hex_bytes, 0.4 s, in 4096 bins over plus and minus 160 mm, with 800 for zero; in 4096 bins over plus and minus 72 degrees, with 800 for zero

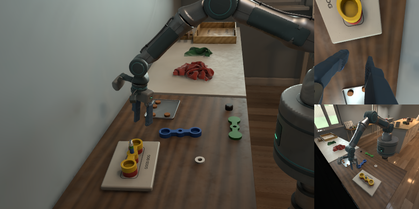R -119 630 1112, -13 99 4, -82 -13 56, 47. Base. Camera 725, -3 45 89, 100 6 0

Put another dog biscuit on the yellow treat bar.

38D9F184778D80B97779E800800800
